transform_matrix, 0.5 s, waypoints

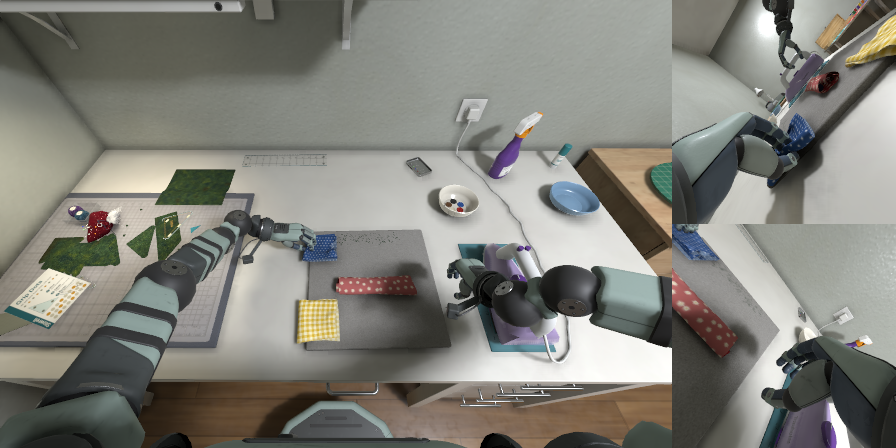R 411 -271 230, 8 0 -100, 100 0 8, 33, tips 12 16 104, 18 63 105, 3 62 105, -11 62 102. L 566 81 141, 0 -51 -86, -1 86 -51, 6, tips 13 -33 102, 18 -51 104, 3 -52 104, -11 -50 102. Base. Head 0 52. Camera 130 -1 816, 61 0 -79, 0 -100 0
right matrix: -0.001 0.997 0.081 0.411 1.000 0.001 -0.004 -0.271 -0.004 0.081 -0.997 0.230; gripper: 0.033; thumb: 0.012 0.016 0.104; index: 0.018 0.063 0.105; middle: 0.003 0.062 0.105; ring: -0.011 0.062 0.102
left matrix: -1.000 -0.009 0.002 0.566 -0.009 0.858 -0.514 0.081 0.003 -0.514 -0.858 0.141; gripper: 0.006; thumb: 0.013 -0.033 0.102; index: 0.018 -0.051 0.104; middle: 0.003 -0.052 0.104; ring: -0.011 -0.050 0.102
base: 0.000 0.000 0.000
head: 0.001 0.907

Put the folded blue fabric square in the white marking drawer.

right matrix: -0.001 0.997 0.081 0.411 1.000 0.001 -0.004 -0.271 -0.005 0.081 -0.997 0.230; gripper: 0.034; thumb: 0.013 0.017 0.104; ring: -0.011 0.063 0.102
left matrix: -1.000 -0.010 0.000 0.566 -0.009 0.866 -0.501 0.078 0.005 -0.501 -0.866 0.145; gripper: 0.000; thumb: 0.013 -0.039 0.101; index: 0.017 -0.047 0.104; middle: 0.003 -0.049 0.104; ring: -0.011 -0.047 0.102
